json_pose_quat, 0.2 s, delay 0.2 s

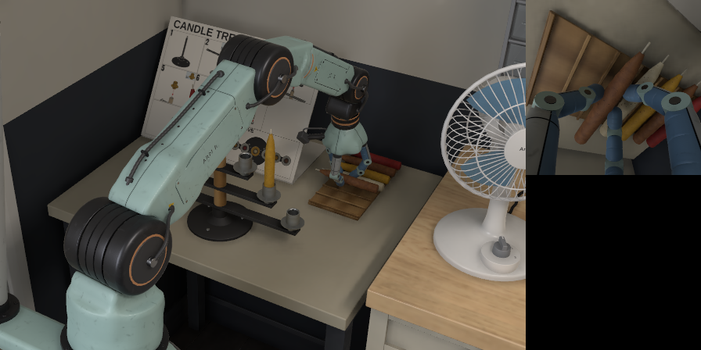R 658 -75 42, 16 0 -99, 99 1 16, 23, tips 0 -20 146, 17 11 145, -15 11 145. Base. Camera -771 -627 1039, 74 39 -55, 48 -88 2
{"arm": {"position": [0.658, -0.075, 0.042], "rotation": [0.057, 0.702, 0.708, 0.054], "gripper": 0.023, "thumb": [0.000, -0.020, 0.146], "index": [0.017, 0.011, 0.145], "middle": [-0.015, 0.011, 0.145]}, "base": [0.000, 0.000, 0.000]}

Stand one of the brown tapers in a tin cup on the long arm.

{"arm": {"position": [0.643, -0.084, 0.081], "rotation": [0.138, 0.757, 0.632, 0.097], "gripper": 0.007, "thumb": [0.000, -0.009, 0.141], "index": [0.011, 0.002, 0.141], "middle": [-0.011, 0.002, 0.142]}}
